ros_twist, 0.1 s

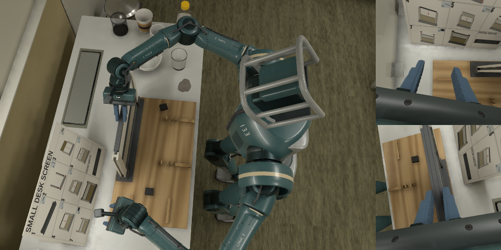R 561 -14 298, 0 49 -87, 100 1 0, 17. L 549 338 253, 52 -10 -85, -19 -98 0, 50. Base. Camera 317 510 1443, -1 -41 -91, -100 -8 4

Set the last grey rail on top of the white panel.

right_twist: {linear: {x: 0.000, y: 0.001, z: -0.024}, angular: {x: 0.00, y: 0.00, z: 0.00}}
right_gripper: {position: 0.000}
left_twist: {linear: {x: 0.000, y: 0.000, z: 0.000}, angular: {x: 0.00, y: 0.00, z: 0.00}}
left_gripper: {position: 0.050}
cmd_vel: {linear: {x: 0.000, y: 0.000}, angular: {z: 0.00}}
